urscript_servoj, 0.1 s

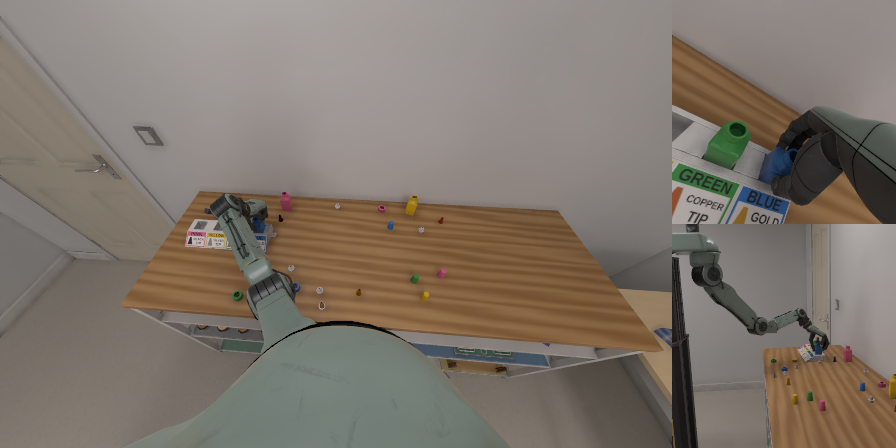R joints -39 40 61 -28 -76 49, 696 395 76, 1 1 -100, 99 -17 1, 37, tips 15 25 147, 31 80 149, 9 83 148, -13 51 68. Torso joints 722. Base. Head 5 50. Camera 101 3 818, 64 5 -77, 8 -100 0
servoj([-0.6767, 0.6992, 1.0726, -0.4821, -1.3269, 0.8615])
rq_move(173)
set_thumb([0.015, 0.025, 0.147])
set_index([0.031, 0.080, 0.149])
set_middle([0.009, 0.083, 0.148])
set_ring([-0.013, 0.051, 0.068])
set_torso([0.722])
set_base([0.000, 0.000, 0.0000])
set_head([0.0804, 0.8789])

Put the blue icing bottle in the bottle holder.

servoj([-0.6712, 0.6793, 1.0894, -0.4681, -1.3162, 0.8254])
rq_move(206)
set_thumb([0.023, 0.063, 0.136])
set_index([0.028, 0.065, 0.145])
set_middle([0.008, 0.066, 0.143])
set_torso([0.721])
set_base([0.000, 0.000, -0.0002])
set_head([0.0823, 0.8797])
